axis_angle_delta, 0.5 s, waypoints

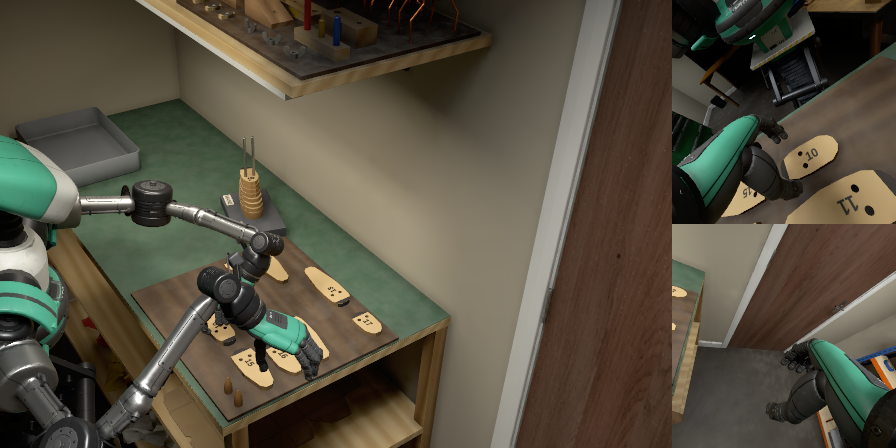R 524 -362 278, 1 0 -100, 98 -21 1, 61, tips 15 9 124, 21 85 126, 4 85 125, -12 86 122, -28 88 109. L 459 31 60, -4 6 -100, 94 34 -1, 68, tips 15 -5 125, 23 -88 125, 6 -89 126, -10 -40 66, -22 -39 60. Base. Camera 316 -1337 1248, 24 80 -56, 96 -26 3

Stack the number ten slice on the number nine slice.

right position: 0.0 0.0 0.0; rotation: -0.67 -0.72 -0.20 0.2; gripper: 6.2; thumb: 0.0 -0.1 0.0; index: 0.0 0.0 0.0; middle: 0.0 0.0 0.0; ring: 0.0 0.0 0.0; little: 0.0 0.0 0.0
left position: 0.1 0.0 -2.4; rotation: -0.24 -0.04 0.97 0.1; gripper: 5.6; thumb: 0.0 -0.6 0.0; index: 0.0 0.7 0.0; middle: 0.0 0.7 0.0; ring: 0.0 0.0 0.0; little: 0.0 0.0 0.0
base: 0.0 -0.1 0.0
